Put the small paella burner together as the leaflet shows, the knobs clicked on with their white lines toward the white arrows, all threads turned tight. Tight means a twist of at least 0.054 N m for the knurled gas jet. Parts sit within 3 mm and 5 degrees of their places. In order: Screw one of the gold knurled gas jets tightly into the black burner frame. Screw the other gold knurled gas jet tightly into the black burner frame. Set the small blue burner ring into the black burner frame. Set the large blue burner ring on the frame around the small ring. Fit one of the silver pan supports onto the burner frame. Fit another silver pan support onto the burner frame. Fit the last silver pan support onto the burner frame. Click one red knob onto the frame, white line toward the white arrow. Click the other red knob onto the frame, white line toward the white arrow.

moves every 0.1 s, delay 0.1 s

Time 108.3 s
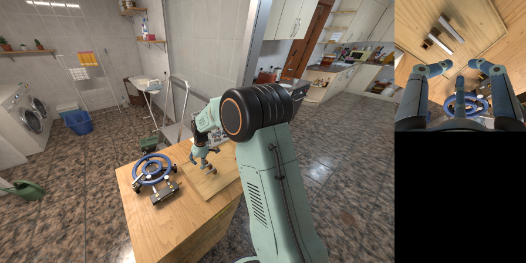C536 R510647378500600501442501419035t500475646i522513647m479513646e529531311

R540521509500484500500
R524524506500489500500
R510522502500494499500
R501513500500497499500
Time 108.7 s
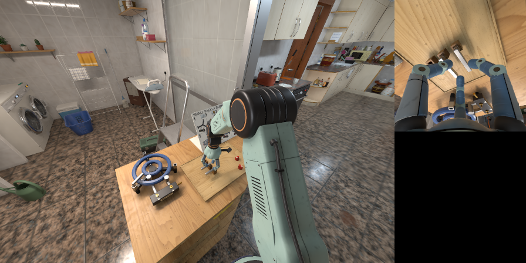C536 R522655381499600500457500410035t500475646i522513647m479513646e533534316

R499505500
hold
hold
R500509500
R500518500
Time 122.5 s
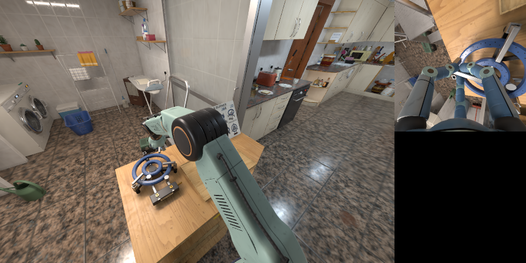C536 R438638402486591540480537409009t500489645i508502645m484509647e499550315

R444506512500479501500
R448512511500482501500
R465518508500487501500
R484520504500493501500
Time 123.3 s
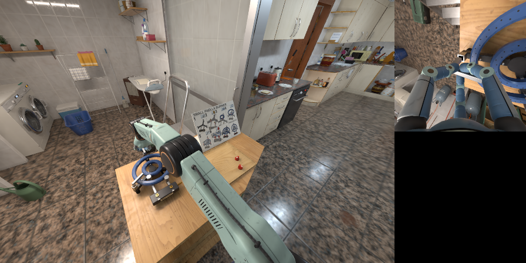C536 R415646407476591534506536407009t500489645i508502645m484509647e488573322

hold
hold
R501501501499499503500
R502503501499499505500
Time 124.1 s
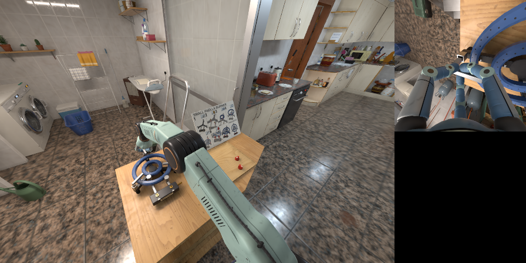C536 R416649407467589532505536407009t500489645i508503645m485509647e491570323

R500504500
R500505500
R500505500i495503499
R500505500
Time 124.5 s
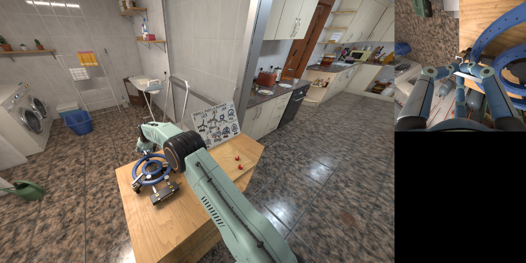C536 R416651407467588533505536407009t500489645i508503645m485509647e491570323

R500505500
R500505500
R500504499
R500504499
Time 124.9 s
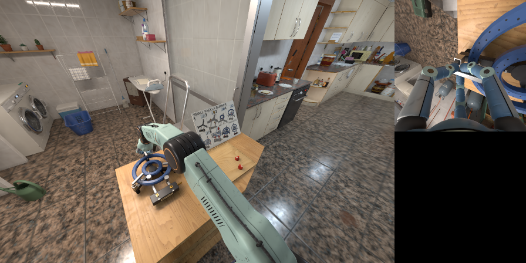C536 R416653407467589533505536407009t500489645i508503645m485509647e491571323

R500504500
R500505500
R500504500
R500504500
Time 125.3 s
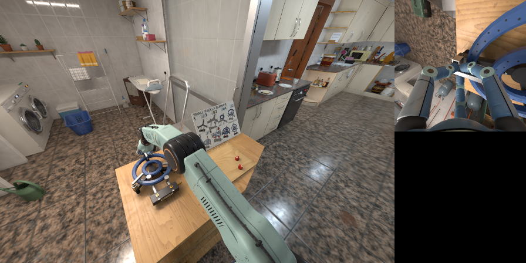C536 R416655407467589533505536407009t500489645i508503645m485509647e491572324

hold
R500502500
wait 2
Rt500501500i497501500m506496498
R500499500t500499500i500500501m501500500
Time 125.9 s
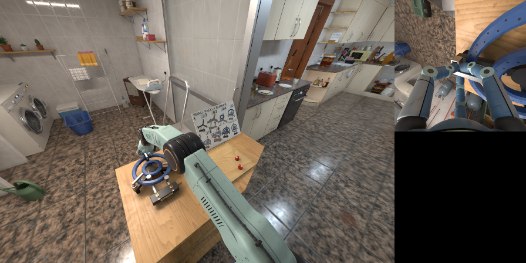C536 R416656407467588533505536407009t500489645i508503645m485509647e491573324

R500489500t500498500i502501500m498501500
R502478500t500496500i504503500m497502500
R516470499499502500500t500489500i512508499m491504499
R534471497498504499500t500489501i512508501m494503500
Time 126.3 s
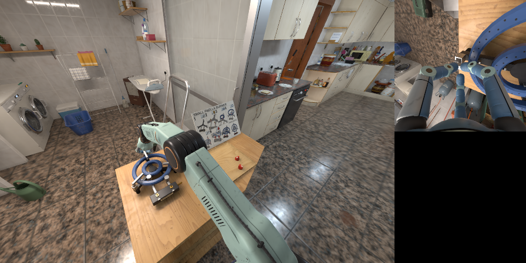C536 R419648407467589533504536407019t500484645i512506645m481512647e493566323

R548481495498507498500t500491501m497501500
R556493494497508497500i504504501
R558498494496509497500i502502501
R558500495495510496500
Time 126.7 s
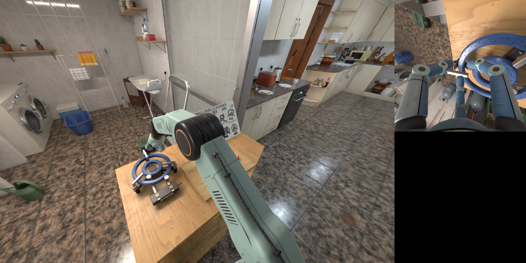C536 R439642405472590533496533406034t500475646i521512646m477513647e502553320

R559500495495511496500
R560500494495512496500
R560500494495512497500
R559500495495512497500
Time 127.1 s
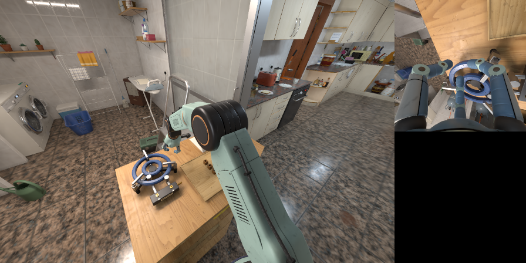C536 R468642402482594530479526406035t500475646i522512647m478513647e515541317

R559500495494513497500
R558500495494513497500
R559500495494513497500
R559500495494513497500
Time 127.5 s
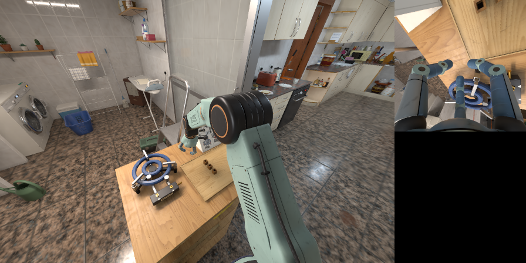C536 R491642400490596526464521409035t500475646i522512647m478513647e523537315

R558500495494513497500
R559501495494513498500
R558500495494513499500
R559500495494513499500
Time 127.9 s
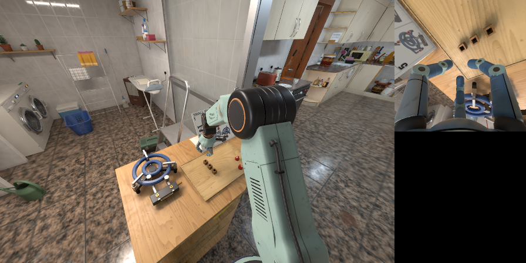C536 R516643398496598519448514416035t500475646i522512647m478513647e532533314

R559500495494513499500
R559500495494512499500
R558500495494511499500
R558501496494511499500
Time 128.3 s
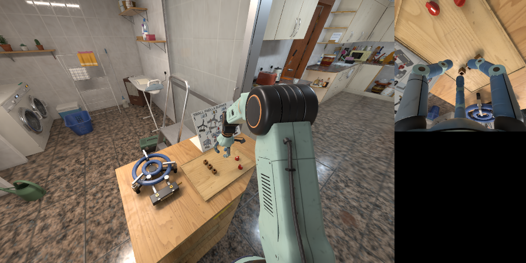C536 R546643395500600509431507428035t500475646i522512647m478513647e544533316

R557508496495511500500
R552517496496510500500
R538531497496508500500
R523543498497507500500
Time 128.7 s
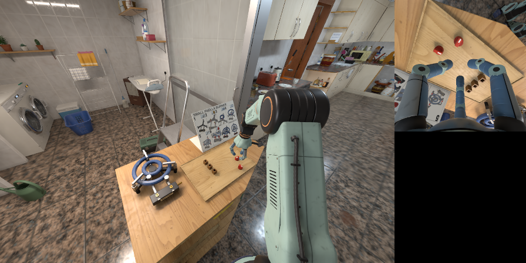C536 R567650393500600502421501438035t500475646i522512647m478513647e554538322

R509540499498505499500
R502528500499503499500
R500515500
hold
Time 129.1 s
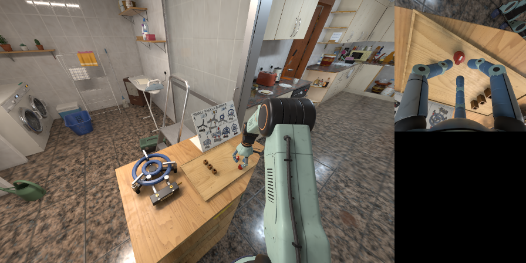C536 R570663393500600500418500443035t500475646i522512647m478513647e556544327

R500500500500500500500
hold
hold
R501509499
R502517499
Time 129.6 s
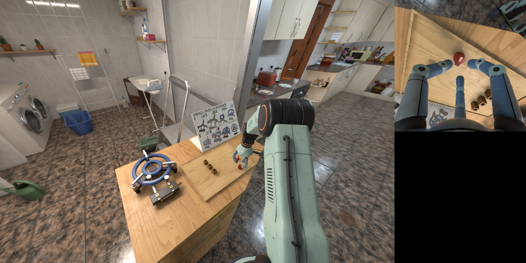C536 R570665393500600500418500443035t500475646i522512647m478513647e556545328

R501517499
R500512500
R500506500
hold
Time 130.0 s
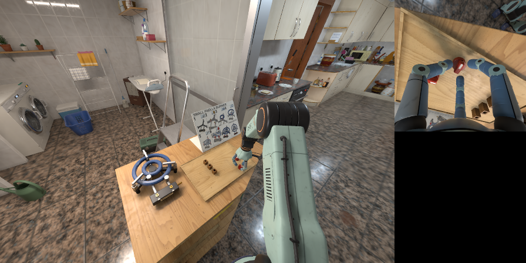C536 R570670393500600500418500443035t500475646i522512647m478513647e556548330

hold
Rt500504501i495498500m505497500
hold
Rt500505500i495497500m505497500
Rt500506500i495497500m505497500
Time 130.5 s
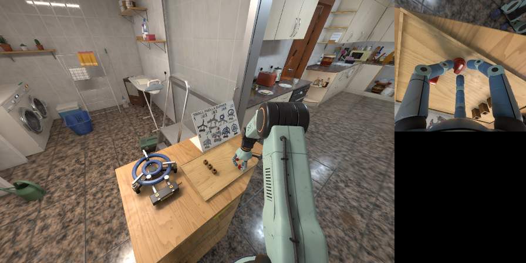C536 R571670393500600500418500443028t500478647i519511647m481511647e556548330

Rt500506500i495497500m505497500
Rt500505500i495497500m505497500
Rt500501499i495497499m501499499
Rt500504498i496497498m505497498
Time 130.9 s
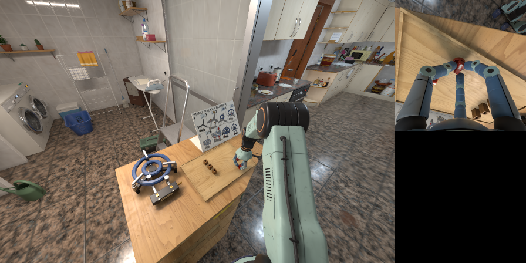C536 R571670393500600500418500443017t500483648i514508647m485509648e556548330

R500501500t500509496i492495495m510494495
Rt500513494i489493493m514491492
Rt500513494
Ri493493495m509491494
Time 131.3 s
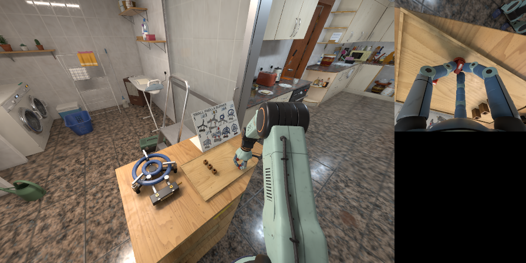C536 R571670393500600500418500443011t500484647i509507645m490508646e556548330

Ri495492496m504492496
Rt500510495i498492497m500493498
Rt500508496i500493498m498494499
R500493500t500509496m498493499
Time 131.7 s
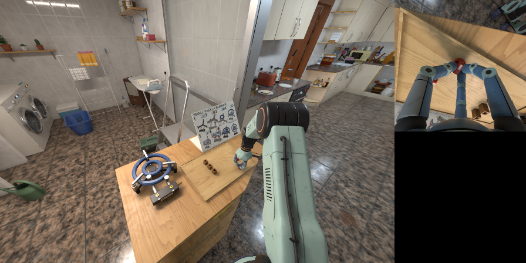C536 R571670393500600500418500443008t500484647i508507644m493507644e556548330

R500482500i500493499
R497467499t500511495i501493499
R491455496
R478457491
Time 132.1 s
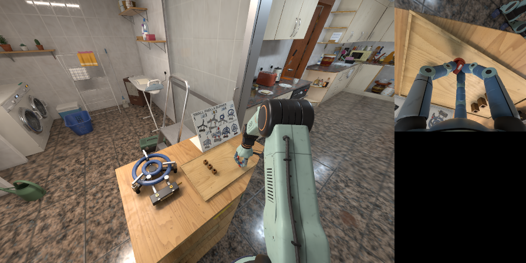C536 R570662392500600500418500443009t500483647i508507645m492507644e555544327

R460472485t500512494i499492497m499492498
R448486482t500514494i498491497m500491498
R444495480i498490497m501491498
R442499479
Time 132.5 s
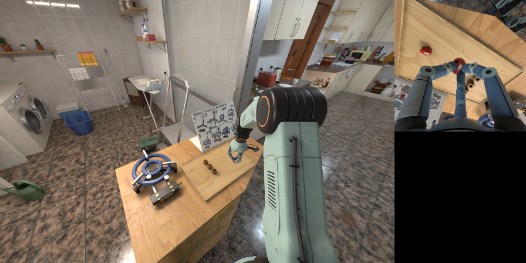C536 R551649385500600501418501443009t500484647i508507645m492506644e545532315

R443500479499499500500t500514493i499490497m500491498
R443500478
R442501478
R442500479
